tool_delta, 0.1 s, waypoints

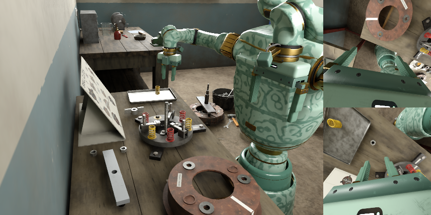R 41 407 1177, -2 100 -1, 87 1 -50, 42. L 278 260 545, 0 100 0, -45 0 89, 110. Base. Camera 582, 1 44 90, 100 -2 0

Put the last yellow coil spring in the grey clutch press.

R523476503500502497500 L500500500500500500500 B500500500
